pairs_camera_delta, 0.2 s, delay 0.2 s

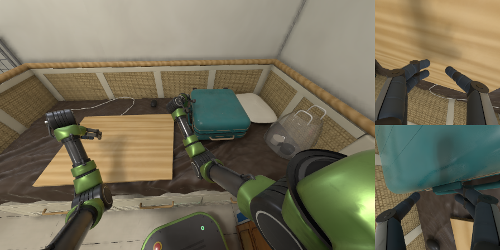R 14 -139 907, 35 16 92, -9 99 -14, 66, tips 0 -43 145, 12 38 146, -12 41 147. L -525 69 710, 17 34 93, -97 21 11, 30, tips 0 24 145, 12 -23 146, -12 -23 146. Base. Head -18 46. Camera 700, 0 -69 -72

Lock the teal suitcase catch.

R: position x=+0 y=+12 z=+1 rotation rx=-0.2 ry=-0.1 rz=-0.1 grip=+1 thumb thumb_x=+0 thumb_y=+0 thumb_z=+0 index index_x=+0 index_y=+2 index_z=+0 middle middle_x=+0 middle_y=+0 middle_z=-1 | L: position x=+0 y=+0 z=+0 grip=+1 thumb thumb_x=+0 thumb_y=+1 thumb_z=+0 index index_x=+0 index_y=+0 index_z=+0 middle middle_x=+0 middle_y=+0 middle_z=+0 | base forward=+0 left=+0 turn_left=+0.0
